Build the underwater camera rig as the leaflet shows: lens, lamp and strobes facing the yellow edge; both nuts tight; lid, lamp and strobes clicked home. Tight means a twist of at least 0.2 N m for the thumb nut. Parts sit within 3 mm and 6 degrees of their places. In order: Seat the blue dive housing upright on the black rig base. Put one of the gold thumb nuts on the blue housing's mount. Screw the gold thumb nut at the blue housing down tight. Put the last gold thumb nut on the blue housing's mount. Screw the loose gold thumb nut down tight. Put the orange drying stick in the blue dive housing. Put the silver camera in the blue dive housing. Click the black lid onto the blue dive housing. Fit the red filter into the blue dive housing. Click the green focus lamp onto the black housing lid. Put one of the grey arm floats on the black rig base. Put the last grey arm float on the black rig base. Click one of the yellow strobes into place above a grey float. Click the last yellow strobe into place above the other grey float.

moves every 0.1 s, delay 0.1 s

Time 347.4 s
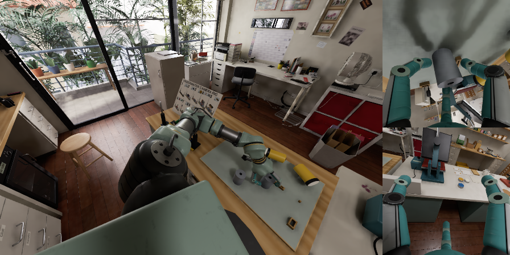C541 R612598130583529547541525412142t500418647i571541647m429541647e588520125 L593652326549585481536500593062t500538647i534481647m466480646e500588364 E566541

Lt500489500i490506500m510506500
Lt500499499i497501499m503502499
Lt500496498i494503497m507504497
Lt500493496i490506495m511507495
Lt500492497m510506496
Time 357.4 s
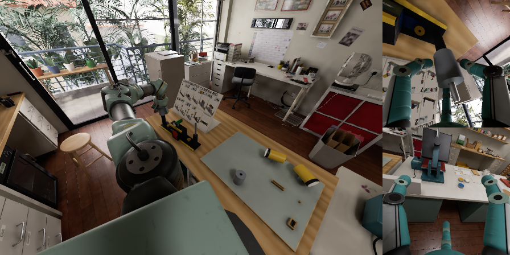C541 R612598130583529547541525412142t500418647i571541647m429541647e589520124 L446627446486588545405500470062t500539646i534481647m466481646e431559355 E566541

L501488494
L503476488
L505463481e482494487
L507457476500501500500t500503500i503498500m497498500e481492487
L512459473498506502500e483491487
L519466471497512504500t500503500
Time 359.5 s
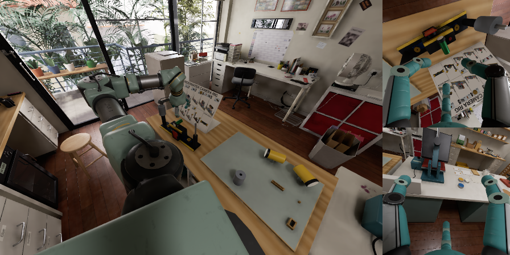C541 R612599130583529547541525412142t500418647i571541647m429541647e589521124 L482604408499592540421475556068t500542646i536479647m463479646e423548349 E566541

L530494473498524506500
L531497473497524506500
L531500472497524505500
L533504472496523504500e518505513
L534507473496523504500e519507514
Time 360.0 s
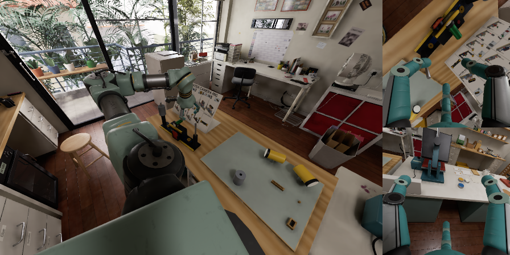C541 R612599130583529547541525412142t500418647i571541647m429541647e589521124 L495603397504593536447471580068t500542646i536479647m463479646e427547353 E566541

L536511473495523503500e523509516
L537514473494524502500e524510516
L538518473494524501500
L538520474493524501500
L538521473493523500500
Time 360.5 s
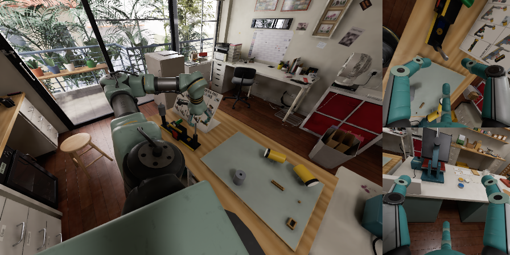C541 R612599130583529547541525412142t500418647i571541647m429541647e589521124 L510607386510596527477475594068t500542646i536479647m463479646e435550359 E566541

L537520473493523499500
L535520472493523499500
L533520471492523498500
L531520470492522497500
L529520469491522497500
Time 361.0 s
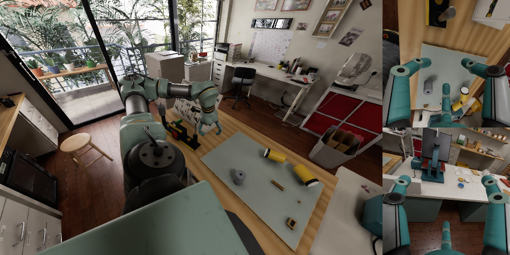C541 R612599130583529547541525412142t500418647i571541647m429541647e589521124 L526616375517598513510485598068t500542646i536479647m463479646e446553364 E566541

L527520468491522496500
L525519467490522495500
L524519467490521494500
L523518467490521494500
L523518467490520493500
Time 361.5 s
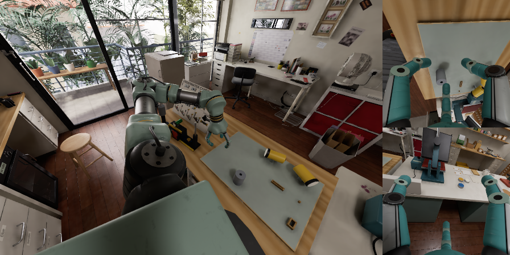C541 R612599130583529547541525412142t500418647i571541647m429541647e589521124 L538625361524597494539496592068t500542646i536479647m463479646e454557367 E566541

L522518467490520492500
L523519466490520491500
L522519467491520491500
L521518468491519490500
L519516471492517490500
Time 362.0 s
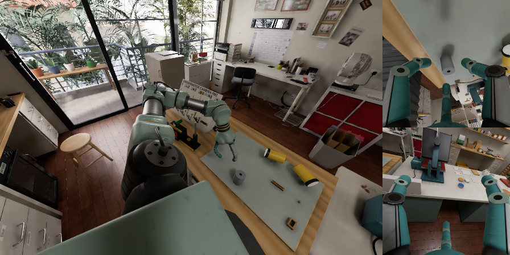C541 R612599130583529547541525412142t500418647i571541647m429541647e589521124 L547633347529592473563502577068t500542646i536479647m463479646e462562369 E566541

L516513476493514492500
L512509481495510493500
L507505488497506496500
hold
L500500498500501499500
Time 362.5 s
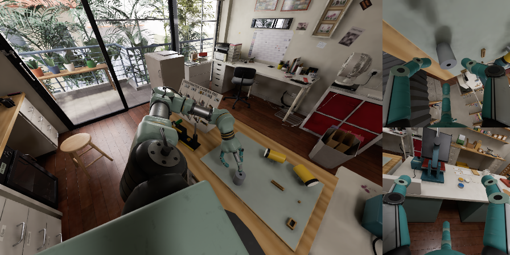C541 R612599130583529547541525412142t500418647i571541647m429541647e589521124 L554638338533585459577501564068t500542646i536479647m463479646e468567370 E566541

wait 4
L499499501
hold
hold
hold
L502510495
L505520491
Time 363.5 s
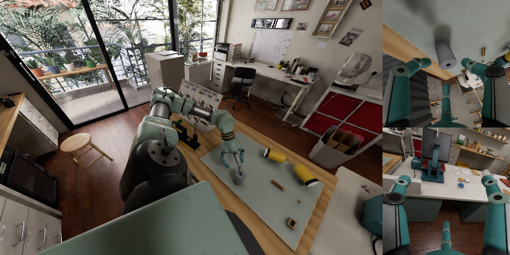C541 R612599130583529547541525412142t500418647i571541647m429541647e589521124 L555639338533585459578500563068t500542646i536479647m463479646e469568370 E566541

L508530486
L510531486500500499500
L510529486
L508524488
L505515492
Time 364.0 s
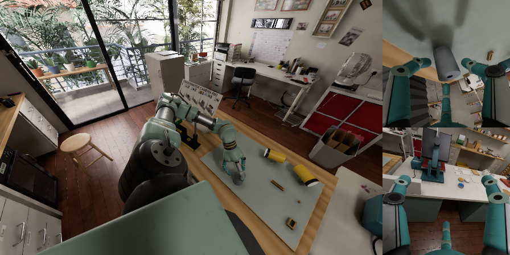C541 R612599130583529547541525412142t500418647i571541647m429541647e589521124 L558650333533585459578500563068t500542646i536479647m463479646e474574370 E566541

hold
L500501499500500500500
hold
L499499500
hold
Lt500492500i493504500m507504500
Lt500488500i490506500m510506500
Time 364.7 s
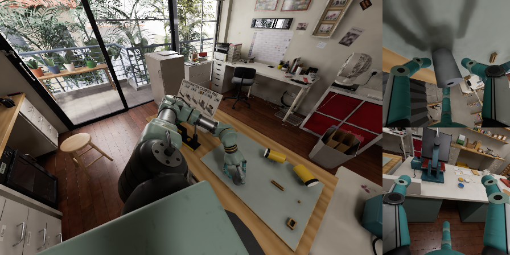C541 R612599130583529547541525412142t500418647i571541647m429541647e589521124 L559653331533585459578500563068t500542646i536479647m463479646e476576369 E566541

Lt500488500i490506500m510506500
Lt500489500i490506500m510506500
Lt500499499i498501499m501501499
Lt500497498i494503497m506503498
Lt500493496i490506495m510506495
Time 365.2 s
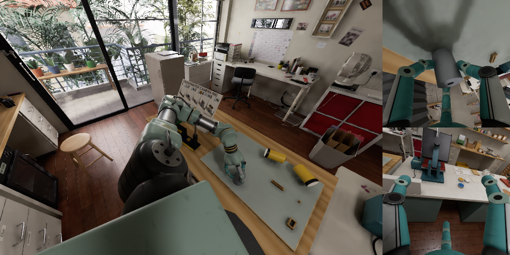C541 R612599130583529547541525412142t500418647i571541647m429541647e589521124 L559653331533585459578500563049t500531647i528484648m471483647e476576369 E566541

Lm510506496
Lt500493498i491505497
hold
L498491501500499500500
L496476504500498500500
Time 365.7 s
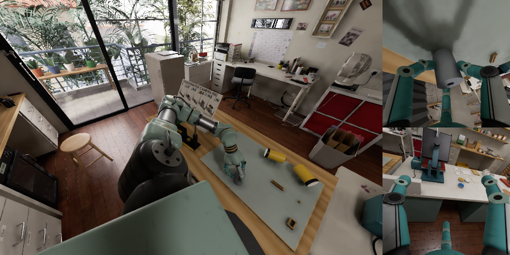C541 R612599130583529547541525412142t500418647i571541647m429541647e589521124 L559653331533585459578500563047t500531646i527485646m472484645e476576369 E566541

L491461513501494501500
L483452525502488503500
L476449535502483504500
L472448541502480504500
L470448542502479504500
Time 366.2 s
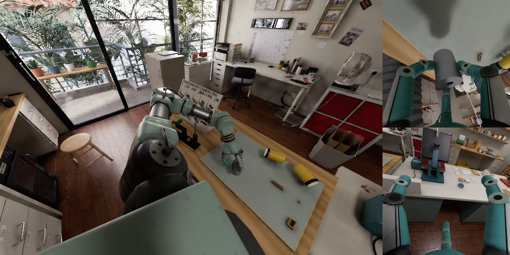C541 R612599130583529547541525412142t500418647i571541647m429541647e589521124 L554637340536587465568501573046t500531646i527485646m472484645e468568370 E566541

L469447542502478504500
L468448540502478503500
L468447539502478502500i492503498m507506498
L467447536502478501500e460480486
L465447534502477501500
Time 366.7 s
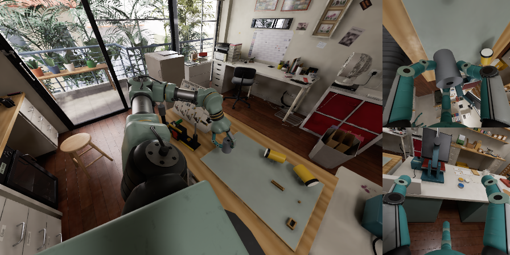C541 R612599130583529547541525412142t500418647i571541647m429541647e589521124 L542617357541589480543501590046t500531646i526485646m472484645e450555366 E566541

L463449533501477500500
L462451532501477500500
L462457532500478499500
L461466532501478498500
L460478532501478497500e468492477
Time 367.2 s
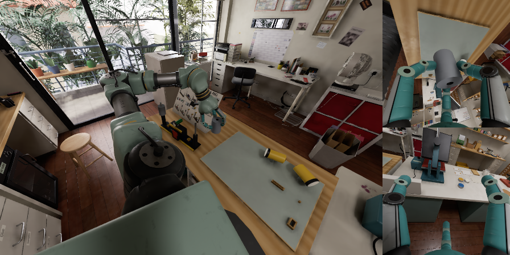C541 R612598130583529547541525412142t500418647i571541647m429541647e589520124 L528597371545589495512500599046t500531646i526485646m472484646e435548358 E566541

L459489533500477496500e466497475
L459500533500478496500
L459510533500479495500
L463515529500482496500
L470516524500486496500
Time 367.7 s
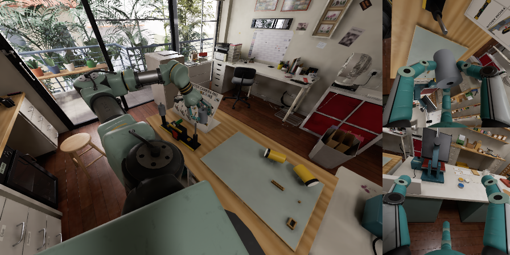C541 R612599130583529547541525412142t500418647i571541647m429541647e589521124 L512595385549587510481500598046t500531646i526485646m472484646e422546348 E566541

L479512516500490497500
L489507509
L495502503
hold
hold
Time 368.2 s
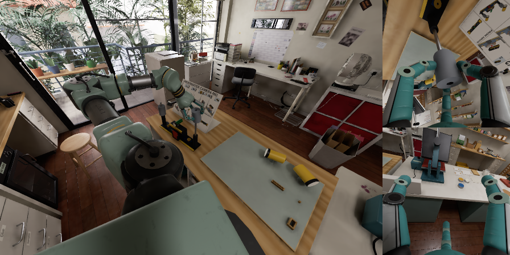C541 R613599130583529547541525412142t500418647i571541647m429541647e590521124 L505599391551585515470501595046t500531646i526485646m472484646e417547344 E566541

Li494504498m508507497
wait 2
L499501499499500504500
L499503499498500507500
L500505499497500509500
L500506499497500508500
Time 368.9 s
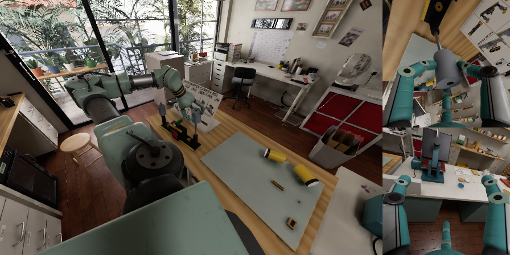C541 R612599130583529547541525412142t500418647i571541647m429541647e590521124 L505600390547587514470501595046t500531646i526485646m472485645e418546345 E566541

L500506499
L499507499499500503500
L498507499
L498508499
hold
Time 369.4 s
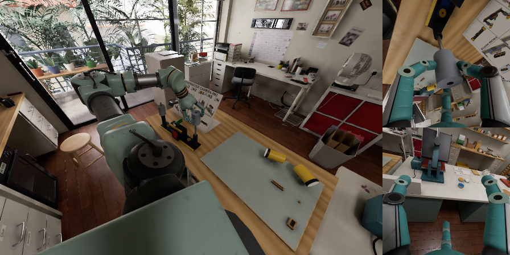C541 R612599130583529547541525412142t500418647i571541647m429541647e589521124 L505603390541590512470501595046t500531646i526485646m472485645e421545347 E566541

hold
hold
hold
L499510499
L499520499
L499530499e502509503
